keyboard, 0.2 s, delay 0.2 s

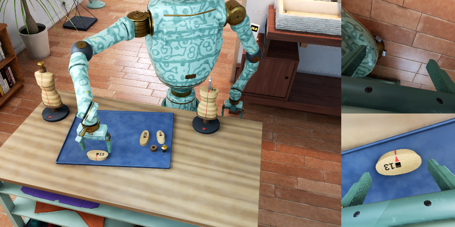R -310 972 914, 1 100 -1, -99 1 10, 102. L 411 1400 1615, 0 100 0, 98 0 -21, 110. Base. Camera 1862, 0 65 76, 100 0 0

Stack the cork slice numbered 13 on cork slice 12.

R> f12
